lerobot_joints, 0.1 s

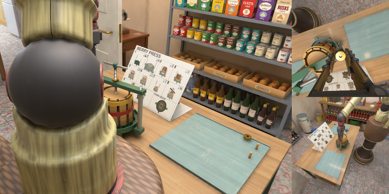R joints -45 35 25 70 0 50 67, 523 489 267, 0 0 -100, 38 92 0, 31. Torso joints 396. Base. Camera -144 -268 678, 72 50 -48, 59 -81 4
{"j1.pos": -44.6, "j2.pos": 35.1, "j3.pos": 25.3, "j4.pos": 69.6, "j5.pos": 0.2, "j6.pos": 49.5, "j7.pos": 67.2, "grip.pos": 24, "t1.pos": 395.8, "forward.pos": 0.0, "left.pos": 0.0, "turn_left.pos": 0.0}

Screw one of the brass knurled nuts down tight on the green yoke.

{"j1.pos": -44.6, "j2.pos": 35.2, "j3.pos": 25.3, "j4.pos": 69.5, "j5.pos": 0.2, "j6.pos": 49.6, "j7.pos": 94.1, "grip.pos": 17, "t1.pos": 395.8, "forward.pos": 0.0, "left.pos": 0.1, "turn_left.pos": 0.0}
